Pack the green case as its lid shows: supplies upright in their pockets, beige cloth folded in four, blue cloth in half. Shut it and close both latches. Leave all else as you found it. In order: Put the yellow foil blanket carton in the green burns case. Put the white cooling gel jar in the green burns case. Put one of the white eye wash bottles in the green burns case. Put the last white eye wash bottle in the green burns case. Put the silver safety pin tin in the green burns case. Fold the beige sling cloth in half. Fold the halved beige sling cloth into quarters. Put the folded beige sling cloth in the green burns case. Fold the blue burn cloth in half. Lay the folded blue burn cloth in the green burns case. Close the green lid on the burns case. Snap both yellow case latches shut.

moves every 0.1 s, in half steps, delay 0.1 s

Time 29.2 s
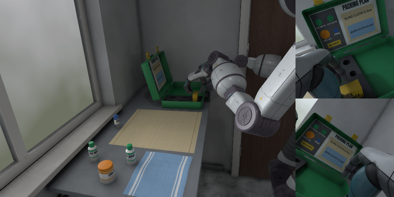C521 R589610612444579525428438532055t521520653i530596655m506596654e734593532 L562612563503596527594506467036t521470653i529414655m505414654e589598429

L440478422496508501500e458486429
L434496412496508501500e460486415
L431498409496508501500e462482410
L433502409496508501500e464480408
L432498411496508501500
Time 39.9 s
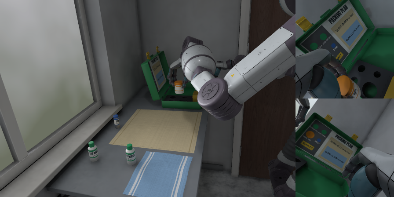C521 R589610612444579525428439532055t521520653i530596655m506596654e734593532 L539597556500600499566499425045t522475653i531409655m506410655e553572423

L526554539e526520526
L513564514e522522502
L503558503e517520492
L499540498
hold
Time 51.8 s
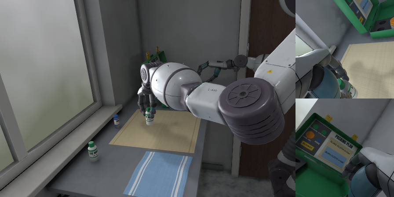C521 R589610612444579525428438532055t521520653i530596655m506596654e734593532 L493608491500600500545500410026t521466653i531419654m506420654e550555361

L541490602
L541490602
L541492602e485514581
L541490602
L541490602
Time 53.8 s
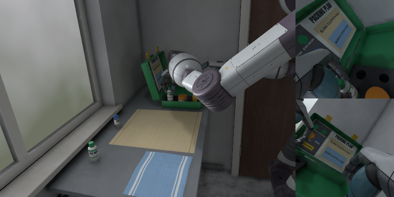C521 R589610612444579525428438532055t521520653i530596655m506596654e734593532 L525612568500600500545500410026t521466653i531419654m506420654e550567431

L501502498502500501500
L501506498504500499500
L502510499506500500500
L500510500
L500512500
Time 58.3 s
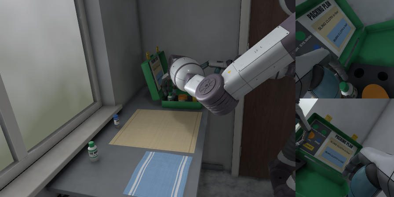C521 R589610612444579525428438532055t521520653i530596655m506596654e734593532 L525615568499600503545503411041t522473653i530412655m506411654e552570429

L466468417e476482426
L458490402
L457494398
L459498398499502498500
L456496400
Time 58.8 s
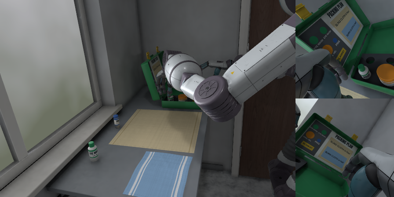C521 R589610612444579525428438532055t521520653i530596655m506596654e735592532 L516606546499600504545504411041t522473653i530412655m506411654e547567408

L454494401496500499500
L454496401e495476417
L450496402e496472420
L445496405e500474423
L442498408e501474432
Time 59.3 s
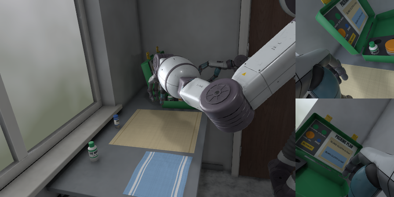C521 R589610612444579525428438532055t521520653i530596655m506596654e735592532 L503605520499600502544502410041t522473653i530412655m506411654e546562385

L439500409e502474438
L434496412e502472444
L431498415498500499500e500472452
L428500418
L425498422
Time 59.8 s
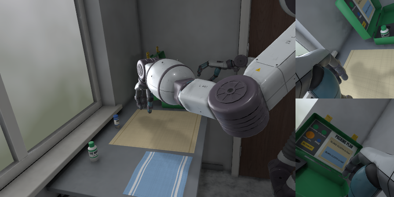C521 R589610612444579525428438532055t521520653i530596655m506596654e734593532 L486604496500600502544502410041t522473653i530412655m506411654e546554369

L421498423
L419500426
L419502428
L418500430
L418500430498500499500
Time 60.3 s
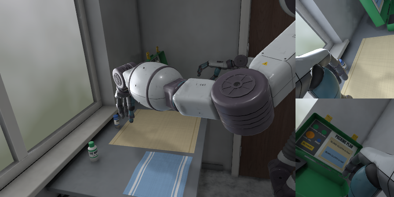C521 R589610612444579525428438532055t521520653i530596655m506596654e734593532 L465604476500600501544501410041t522473653i530412655m506411654e545549363

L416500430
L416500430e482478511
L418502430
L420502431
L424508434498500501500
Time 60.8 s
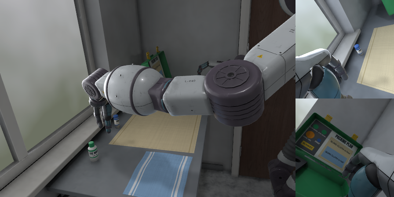C521 R589610612444579525428438532055t521520653i530596655m506596654e734593532 L442604457501600501543501410041t522473653i530412655m506411654e541544366

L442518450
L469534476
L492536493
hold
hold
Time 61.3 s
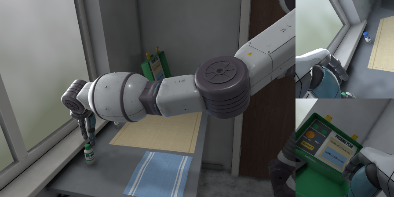C521 R589610612444579525428439532055t521520653i530596655m506596654e734593532 L430609447501600501543500410041t522473653i530412655m506411654e538544373

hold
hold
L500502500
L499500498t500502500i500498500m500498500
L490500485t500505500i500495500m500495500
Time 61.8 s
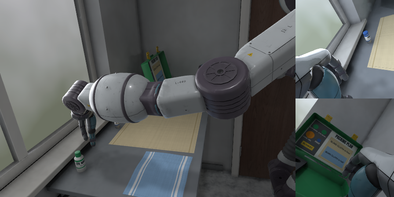C521 R589610612444579525428438532055t521520653i530596655m506596654e734593532 L430610447500600500543500410041t522473653i530412655m506411654e538544373

L480500469
L471500456
L467502451
L471502456
L479500467
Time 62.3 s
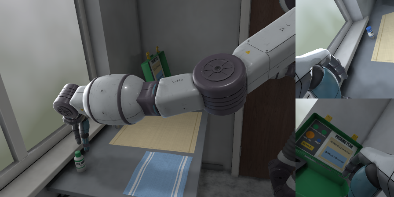C521 R589610612444579525428438532055t521520653i530596655m506596654e734593532 L424610438500600500543500410050t522477653i530407655m505406654e537542376

L489498482
hold
hold
L495514494t500499500i500501500m500501500
L489528486
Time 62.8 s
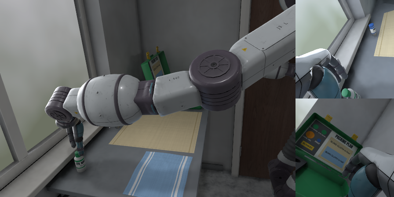C521 R589610612444579525428438532055t521520653i530596655m506596654e734593532 L421610434500600500543500410050t522477653i530407655m505406654e535541378

L491542489
L495544496
L500540500
L500532500
L501518498
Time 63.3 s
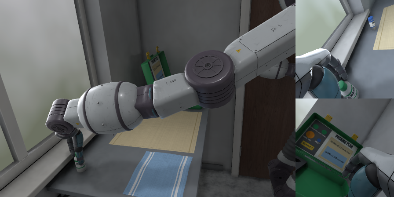C521 R589610612444579525428439532055t521520653i530596655m506596654e734593532 L419620432500600501543500410049t522476653i530408655m506407654e534542385

hold
hold
Lt500498500i500502500m500502500
Lt500495500i500506500m500505500
Lt500492500i500509500m500508500
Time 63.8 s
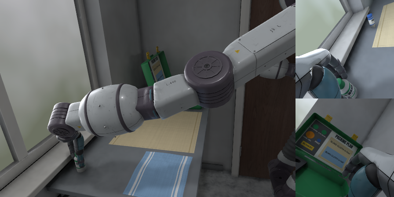C521 R589610612444579525428438532055t521520653i530596655m506596654e734593532 L419622432500600500544500410048t522476653i530408655m506408654e534543386

Lt500490500i500511500m500510500
Lt500489500i500511500m500511500
Lt499493500i500511500m500511500
Lt500500499i500503499m500501500
Lt501486496i499510497m501502498
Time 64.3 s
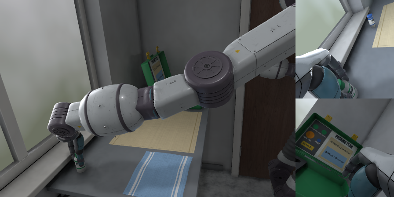C521 R589610612444579525428438532055t521520653i530596655m506596654e734593532 L419622432500600500543500410028t521468654i530419656m505420655e534543386

Lt503471490i499517493m501505496
Lt504462486i499523491m501510495
L498496499t504464487i499524491
L498476501i499525491m500512496
L499448502e502482465
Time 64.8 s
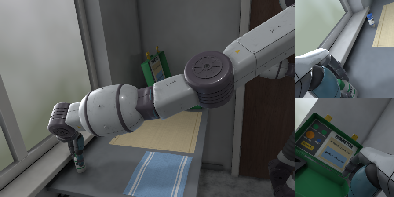C521 R589610612444579525428439532055t521520653i530596655m506596654e734593532 L419622431500600500544500410026t521466653i530420655m506420654e534543386

L500418500
L502400501
L514398515
L531406530
L552432551
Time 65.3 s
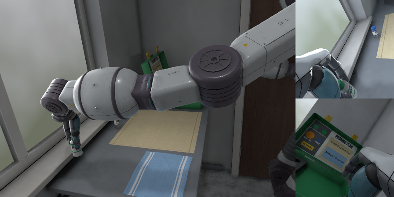C521 R589610612444579525428438532055t521520653i530596655m506596654e734592532 L420604432500600500544500410026t521466653i529420655m505420654e535537374

L566458565e521502450
L576482576e521508458
L579492577e520512468
L581500578e518516480
L579498577e514514487
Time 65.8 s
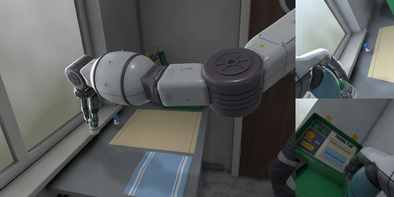C521 R589610612444579525428438532055t521520653i530596655m506596654e735593532 L439591450499600499544500410026t521466653i529420655m505420654e540538362

L579500579e510514493
L579502579e507514498
L579498577
L579498577
L581502578
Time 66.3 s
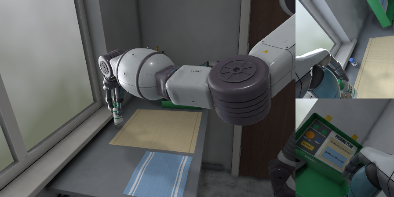C521 R589610612444579525428438532055t521520653i530596655m506596654e734593532 L460590470499600500544500410026t521466653i529420655m505420654e542542360

L579500579
L576498583
L573500584
L573500586e491516543
L568500587e490516549
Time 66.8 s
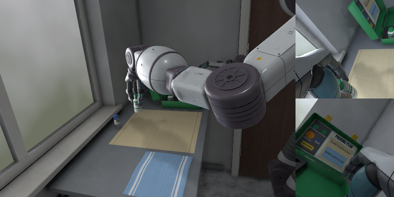C521 R589610612444579525428438532055t521520653i530596655m506596654e734593532 L480591490500600500544500410026t521466653i529420655m505420654e542547367

L565498592e489518557
L564502594
L557498596
L555500597
L552500599
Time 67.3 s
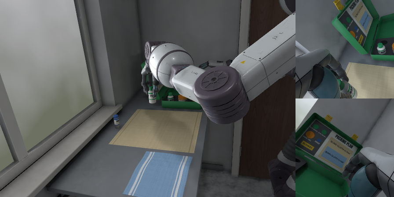C521 R589610612444579525428438532055t521520653i530596655m506596654e734593532 L499591516500600500544500410026t521466653i529420655m505420654e540552383

L550498600
L547498601e495508588
L547500601e498504591
L545498601e502506592
L545500601e508506594
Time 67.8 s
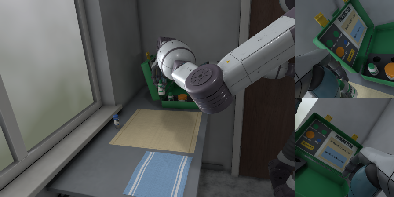C521 R589610612444579525428439532055t521520653i530596655m506596654e734593532 L512591543500600499544499410026t521466653i529420655m505420654e539556407

L545502603e512504595
L545496603e514498596
L546504599e519498593
L543514594e522502588
L535532579e527508572
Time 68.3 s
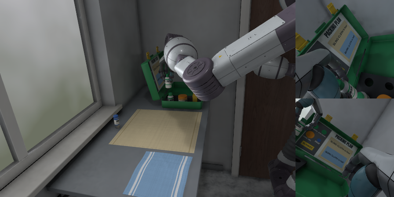C521 R589610612444579525428439532055t521520653i530596655m506596654e734593532 L525591570501600499544499410026t521466653i529420655m505420654e542556433

L526554560e528518552
L516568536e527524529
L508572515
L501564502
L499552498
